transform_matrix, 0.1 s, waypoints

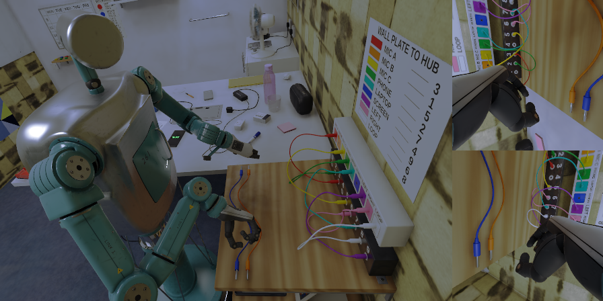R 410 -202 99, 18 -64 -74, 89 43 -16, 8, tips 18 31 106, 18 64 108, 6 43 74. L 418 206 113, 20 63 -75, -91 41 9, 7, tips 17 -31 106, 18 -63 108, 6 -43 74. Base. Camera 485 -621 778, -15 78 -60, 99 7 -15
right matrix: -0.424 0.888 0.179 0.410 0.632 0.432 -0.644 -0.202 -0.649 -0.160 -0.744 0.099; gripper: 0.008; thumb: 0.018 0.031 0.106; index: 0.018 0.064 0.108; middle: 0.006 0.043 0.074
left matrix: -0.363 -0.909 0.203 0.418 -0.666 0.406 0.626 0.206 -0.652 0.092 -0.753 0.113; gripper: 0.007; thumb: 0.017 -0.031 0.106; index: 0.018 -0.063 0.108; middle: 0.006 -0.043 0.074
base: 0.000 0.000 0.000

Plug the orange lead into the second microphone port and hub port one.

right matrix: -0.199 0.978 -0.053 0.406 0.724 0.111 -0.680 -0.207 -0.660 -0.174 -0.731 0.063; thumb: 0.018 0.030 0.107; index: 0.017 0.064 0.108; middle: 0.006 0.044 0.074
left matrix: -0.188 -0.982 -0.032 0.409 -0.729 0.117 0.674 0.216 -0.658 0.150 -0.738 0.065; thumb: 0.017 -0.030 0.107; index: 0.018 -0.064 0.108; middle: 0.006 -0.043 0.073
